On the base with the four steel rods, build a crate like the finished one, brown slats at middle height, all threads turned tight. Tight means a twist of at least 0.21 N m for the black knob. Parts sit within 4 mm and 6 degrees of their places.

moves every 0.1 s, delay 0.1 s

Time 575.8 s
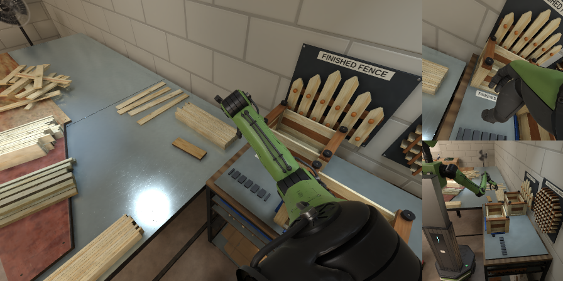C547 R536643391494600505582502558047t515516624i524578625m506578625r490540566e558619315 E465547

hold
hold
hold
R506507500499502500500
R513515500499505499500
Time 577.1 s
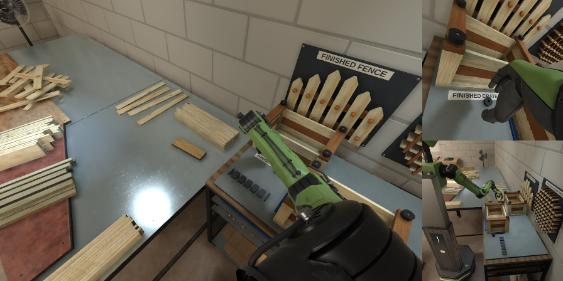C547 R562668388503600500596497528047t515516624i524578625m506578625r490540566e565620311 E465547

R533532489500510498500
R522532492500506500500
R511527495500503501500
R504519497500501501500
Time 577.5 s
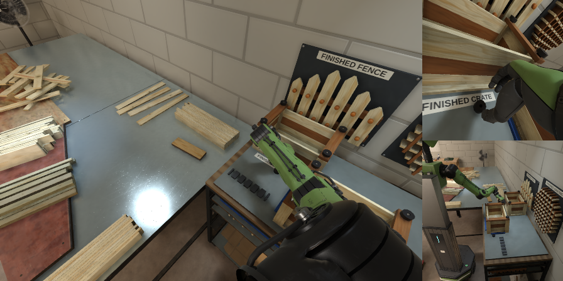C547 R577683383506600499599494514047t515516624i524578625m506578625r490540566e566621309 E465547

R500512499500500501500
R500508499500500501500
R500504500
hold
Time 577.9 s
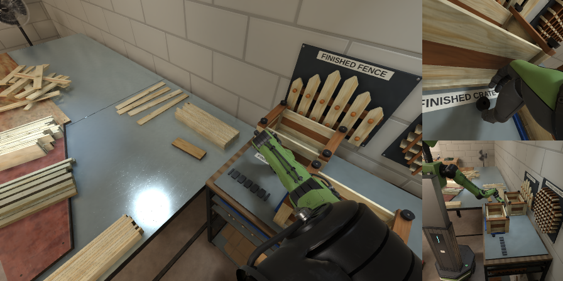C547 R578688383504600499599496513047t515516624i524578625m506578625r490540566e565621309 E465547

hold
hold
R500504500500499501500
R500509500501499501500
R499512500501499502500
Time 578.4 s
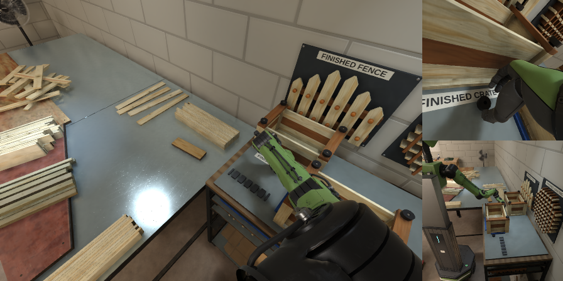C547 R578690383503600499599497514047t515516624i524578625m506578625r490540566e564622309 E465547

R500512499
R500511499500500502500
R500509500
R499505500
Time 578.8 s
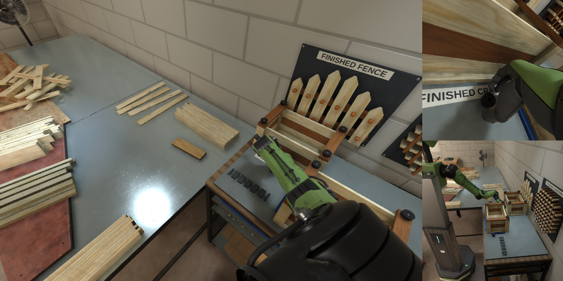C547 R577695383501600500599499515047t515516624i524578625m506578625r490540566e562622309 E465547

hold
R500500500
Rt500505500i499495500m500495500
hold
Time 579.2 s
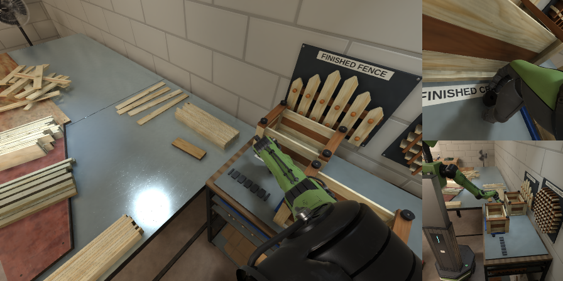C547 R577696383500600500599500515046t515516624i524577625m506577625r490540566e562622309 E465547

Ri500495500m500495500
Rt500504500i500496500m500495500
Ri500496500m500495500
Rt500504500i500496500m500495500
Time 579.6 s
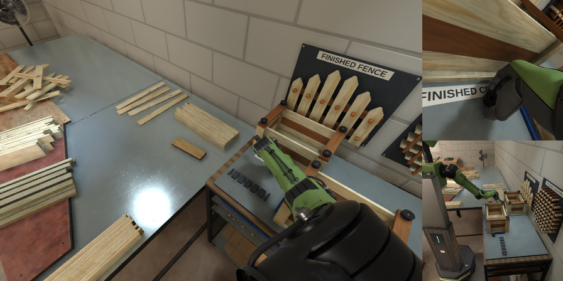C547 R577696383500600500599500515033t515522624i524571625m506570625r490540566e562622309 E465547

Rt500504500i500496500m500495500
Rt500504500i500496500m500495500
Rt500504500i500496500m500495500
Rt500499500i500495500m501500500
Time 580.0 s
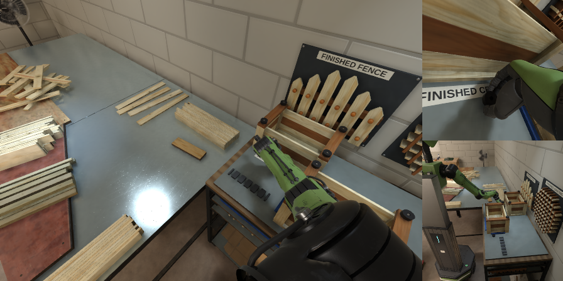C547 R577696383500600500599500515026t515524624i524567625m506565626r490540566e562622309 E465547

Rt500504499i500499500m500498499
Rt501509498i499498499m500496498r500500498
Rt501515497i499496499m500494498r500500497
Ri499495498m500494498
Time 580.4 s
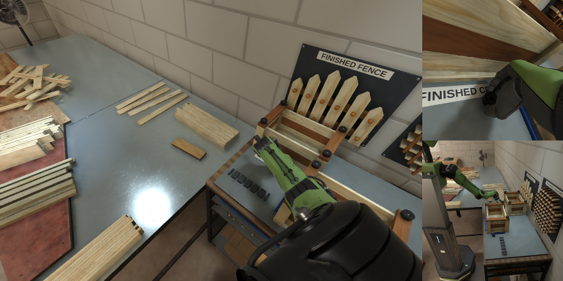C547 R577696383500600500599500515024t515526624i524566625m506564625r490540564e562622309 E465547

Ri499493498m500493498r500500497
Rr500500497
hold
Rr500501497
